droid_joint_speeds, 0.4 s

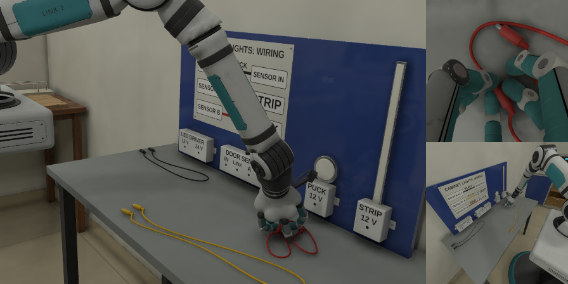R joints 41 61 86 -118 -34 -118, 624 -321 822, 49 23 -84, -77 -34 -54, 9, tips 0 -11 142, 26 -9 147, 11 6 143, -11 6 143, -27 -9 147. Torso joints 752. Base. Camera -113 -912 1301, 62 73 -29, 77 -64 5

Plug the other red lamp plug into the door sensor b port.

[0.00, -0.05, 0.03, -0.02, -0.01, 0.03, 1.00, 0.000, 0.000, 0.000, 0.000, 0.000, 0.000, 0.000, 0.000, 0.000, 0.000, 0.000, 0.000, 0.000, 0.000, 0.000, 0.000, 0.000, 0.000, 0.000]
